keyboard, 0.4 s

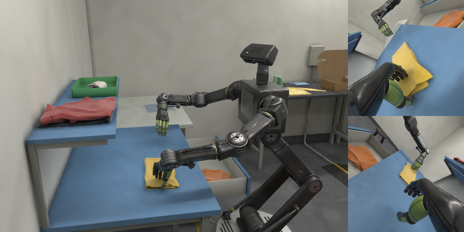R -75 670 1702, -16 96 -23, 18 -20 -96, 57, tips 15 11 125, 21 83 125, 4 83 125, -13 83 121, -28 86 109. L -62 731 1236, -22 97 10, 7 12 -99, 55, tips 15 -12 124, 21 -82 126, 4 -82 125, -13 -83 121, -28 -85 110. Base. Camera 1574, 0 31 95, 100 1 0

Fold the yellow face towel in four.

L> f3 s1 x1
